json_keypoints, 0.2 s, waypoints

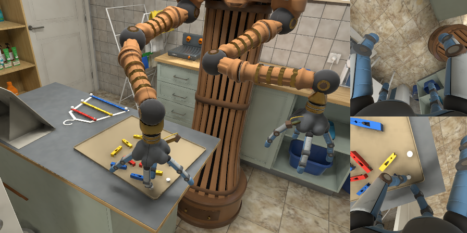R 840 -118 54, 0 0 -100, 99 17 0, 21, tips 0 -20 179, 146 0 158, 0 20 179, -146 0 158. L 580 377 150, 0 0 -100, 0 -100 0, 195, tips 0 110 179, 110 0 179, 0 -110 179, -110 0 179. Base. Camera 1440 141 704, -83 -25 -50, -32 94 6
{"right": {"points": [839.7, -118.2, 173.8, 819.8, -121.7, 53.8, 859.8, -115.0, 53.8], "thumb": [0.0, -19.7, 179.0], "index": [145.7, 0.0, 157.5], "middle": [0.1, 20.4, 178.6], "ring": [-145.7, 0.1, 157.7]}, "left": {"points": [580.0, 377.1, 269.6, 579.7, 269.4, 149.6, 579.7, 484.8, 149.6], "thumb": [0.0, 109.8, 178.8], "index": [109.8, 0.0, 178.8], "middle": [0.0, -109.8, 178.8], "ring": [-109.8, 0.0, 178.8]}, "base": [0.0, 0.0, 0.000]}

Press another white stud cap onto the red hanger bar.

{"right": {"points": [839.5, -117.4, 157.7, 819.6, -120.9, 37.6, 859.6, -114.2, 37.7], "index": [145.5, 0.0, 157.7], "middle": [0.2, 20.5, 178.6], "ring": [-145.3, 0.1, 158.0]}, "left": {"points": [579.9, 377.1, 269.7, 579.7, 269.3, 149.7, 579.7, 484.7, 149.6]}, "base": [0.0, -0.1, 0.000]}
